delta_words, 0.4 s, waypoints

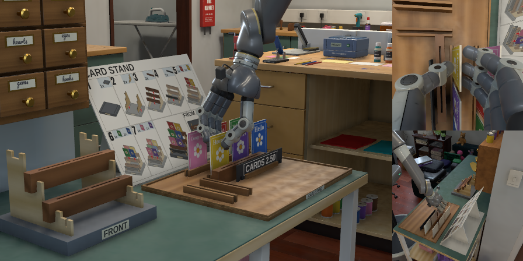R 58 345 1444, -31 92 -23, -77 -10 63, 11, tips 0 -18 175, 30 17 178, 0 16 178, -30 16 178. Base. Camera 448, 0 22 98, 100 0 0

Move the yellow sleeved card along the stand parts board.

R up 1 tipaway 0 close 8t500504500i500496500m500496500r500496500 B500500500
